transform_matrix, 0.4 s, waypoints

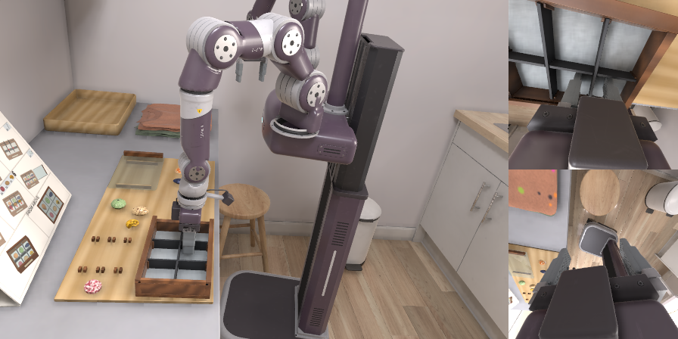R 236 -378 1076, 0 0 -100, -83 -56 0, 94. L 284 386 841, 1 0 -100, 17 -99 0, 42. Base. Camera 118 1144 1488, 3 -88 -47, -99 -10 12
right matrix: 0.561 -0.828 0.001 0.236 -0.828 -0.561 0.001 -0.378 0.000 -0.002 -1.000 1.076; gripper: 0.094
left matrix: 0.986 0.165 0.012 0.284 0.165 -0.986 0.002 0.386 0.013 0.000 -1.000 0.841; gripper: 0.042
base: 0.000 0.000 0.000

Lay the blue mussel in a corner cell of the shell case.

right matrix: 0.561 -0.828 0.001 0.236 -0.828 -0.561 0.002 -0.378 -0.001 -0.002 -1.000 1.076
left matrix: 0.986 0.164 0.012 0.289 0.164 -0.986 -0.001 0.369 0.012 0.003 -1.000 0.883
